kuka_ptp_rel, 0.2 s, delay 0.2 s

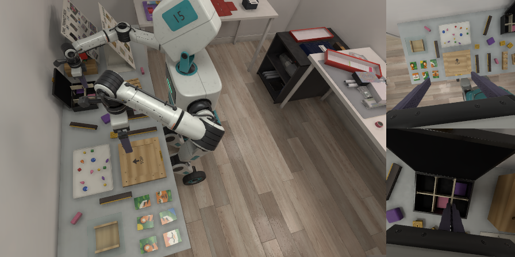R joints 92 37 -98 57 -85 86 21, 598 -328 81, 0 0 -100, -2 -100 0, 3. L joints -18 141 49 87 139 -106 35, 379 275 425, 0 0 -100, 0 -100 0, 128. Torso joints 307. Base. Camera 320 694 1121, -23 -47 -85, -95 29 10

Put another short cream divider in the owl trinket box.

R: PTP_REL {A1 -0.35, A2 -1.36, A3 -0.16, A4 -2.31, A5 0.38, A6 1.11, A7 -1.00}
R: GRIP(0.0)
